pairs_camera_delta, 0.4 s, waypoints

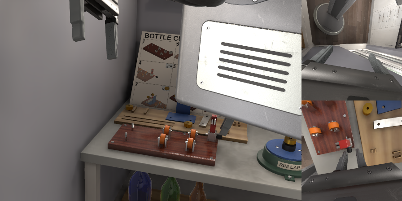R 223 86 1060, -33 86 39, 23 -33 91, 25. L -100 -104 647, 8 98 -19, -36 -15 -92, 110. Camera 1358, 5 -93 -35

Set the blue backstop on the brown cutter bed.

R: position x=-31 y=-112 z=+107 rotation rx=+0.6 ry=-0.8 rz=+1.9 | L: position x=+1 y=+0 z=-1 rotation rx=+0.0 ry=-0.1 rz=+0.0
